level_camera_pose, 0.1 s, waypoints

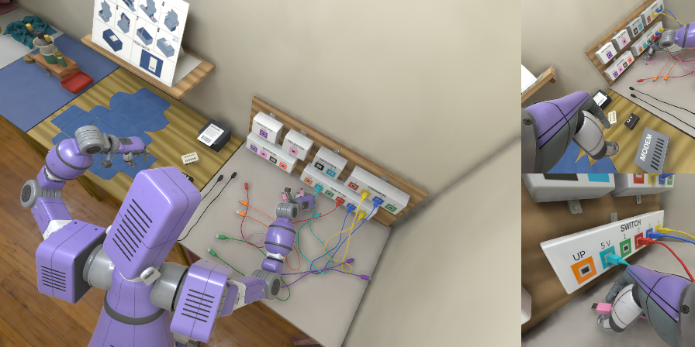R 323 1237 628, -1 72 70, 100 0 1, 16, tips 15 25 125, 15 68 125, 6 44 75, -10 40 66. L -350 988 607, 1 100 0, -77 1 -64, 15, tips 15 -25 124, 15 -68 125, 6 -43 75, -10 -40 67. Base. Camera 1251, 9 86 50, 99 -10 0
R581809407499572570600500501016t500500500i500500500m500500500r500500500 L412747402501600500423501436015t500500500i500500500m500500500r500500500 B500500500

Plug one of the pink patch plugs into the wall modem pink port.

R581810407498572569600501502003t500509500i500492501 L413747402501600500423501436016t500501500i501500500r500499499
